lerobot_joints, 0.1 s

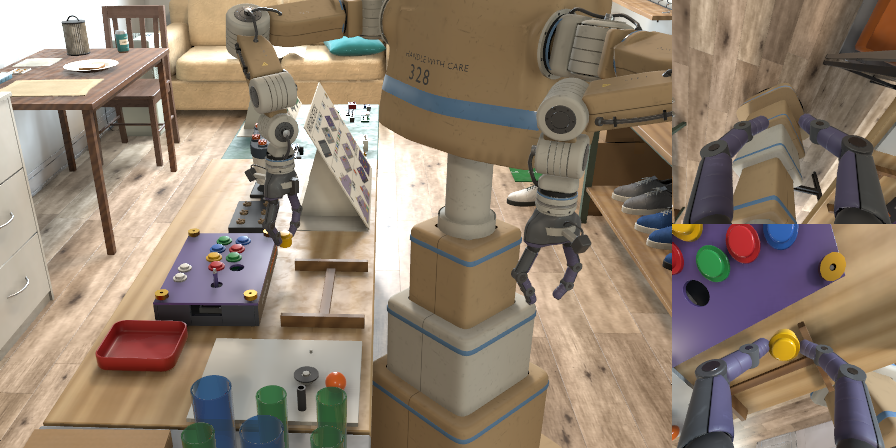R joints 90 22 -115 100 -65 -4 -30, 359 -193 98, -1 0 -100, -95 -30 0, 29, tips 0 -23 146, 0 22 146. L joints 101 68 -114 137 -77 -8 -45, 246 369 162, 0 0 -100, 93 -37 0, 32, tips 0 24 146, 0 -24 147. Torso joints 589. Base. Camera 1116 912 749, -57 -70 -43, -77 64 -2
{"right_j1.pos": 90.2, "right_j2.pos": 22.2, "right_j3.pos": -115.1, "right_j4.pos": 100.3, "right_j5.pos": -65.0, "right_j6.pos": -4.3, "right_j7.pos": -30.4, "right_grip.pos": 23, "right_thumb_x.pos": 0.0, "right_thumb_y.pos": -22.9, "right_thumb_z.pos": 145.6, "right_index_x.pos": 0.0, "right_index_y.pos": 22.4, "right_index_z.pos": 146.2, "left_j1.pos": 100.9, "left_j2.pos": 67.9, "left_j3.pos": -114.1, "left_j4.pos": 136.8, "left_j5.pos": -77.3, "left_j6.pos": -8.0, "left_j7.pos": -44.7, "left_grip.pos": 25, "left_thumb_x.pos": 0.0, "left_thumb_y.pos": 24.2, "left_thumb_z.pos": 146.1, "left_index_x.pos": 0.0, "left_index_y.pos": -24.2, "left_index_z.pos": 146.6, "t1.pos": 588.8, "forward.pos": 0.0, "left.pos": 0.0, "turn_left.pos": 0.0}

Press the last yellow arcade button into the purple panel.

{"right_j1.pos": 90.8, "right_j2.pos": 19.4, "right_j3.pos": -115.0, "right_j4.pos": 86.8, "right_j5.pos": -65.3, "right_j6.pos": 1.5, "right_j7.pos": -35.8, "right_grip.pos": 11, "right_thumb_x.pos": 0.0, "right_thumb_y.pos": -15.0, "right_thumb_z.pos": 143.2, "right_index_x.pos": 0.0, "right_index_y.pos": 9.8, "right_index_z.pos": 142.3, "left_j1.pos": 100.9, "left_j2.pos": 67.9, "left_j3.pos": -114.1, "left_j4.pos": 136.8, "left_j5.pos": -77.3, "left_j6.pos": -8.0, "left_j7.pos": -44.8, "left_grip.pos": 26, "left_thumb_x.pos": 0.0, "left_thumb_y.pos": 24.2, "left_thumb_z.pos": 146.1, "left_index_x.pos": 0.0, "left_index_y.pos": -24.6, "left_index_z.pos": 146.5, "t1.pos": 589.0, "forward.pos": 0.0, "left.pos": 0.0, "turn_left.pos": 0.0}
